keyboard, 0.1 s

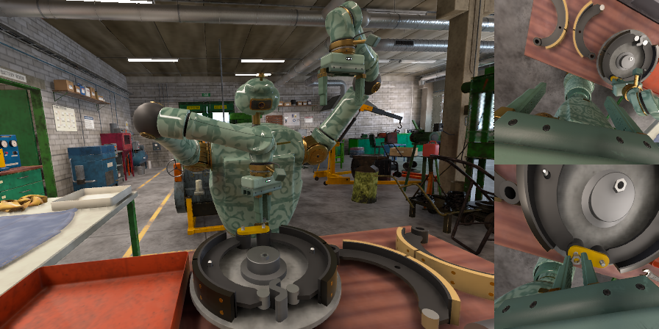R 34 234 610, -1 100 0, -76 -1 -66, 18. L 270 -79 655, 0 100 0, -95 0 -31, 110. Base. Camera 358, -1 14 99, 100 4 0

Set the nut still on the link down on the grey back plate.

R> a1 r5 s8 e6 x18
